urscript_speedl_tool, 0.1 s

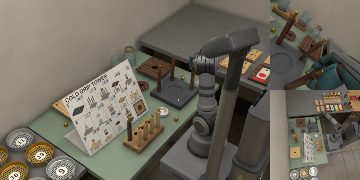R 308 1066 1484, 0 100 -1, -61 1 80, 11, tips 12 27 103, 20 52 105, 5 51 104. Base. Camera 1237, 0 63 77, 100 1 0

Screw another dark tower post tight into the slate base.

speedl(in_tool([-0.006, 0.005, 0.001, -0.05, 0.01, 1.21]), a=5)
rq_move(255)
set_thumb([0.000, -0.017, 0.010])
set_index([0.000, 0.011, 0.010])
set_middle([0.000, 0.000, 0.000])
set_base([0.000, 0.000, 0.00])
